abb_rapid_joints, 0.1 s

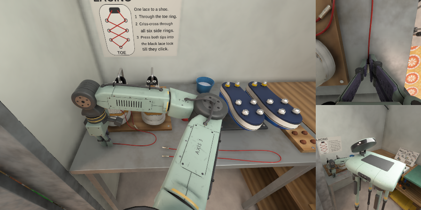R joints 50 92 -81 123 97 -96 1, 621 77 17, 0 0 -100, -95 32 0, 5. Torso joints 599. Base. Head -17 41. Camera 236 -25 516, 72 -22 -66, -29 -96 0
MoveAbsJ [50.3,92.4,-80.9,122.6,96.9,-96.4,1.4], vmax, fine, tool0;
g_MoveTo 4.8;
Set_torso [599.1];
Set_base [0.0,0.0,0.0];
Set_head [-17.1,41.3];

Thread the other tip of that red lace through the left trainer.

MoveAbsJ [50.3,92.4,-81.0,122.7,96.8,-96.4,1.5], vmax, fine, tool0;
g_MoveTo 0.0;
Set_base [-0.1,0.0,0.0];
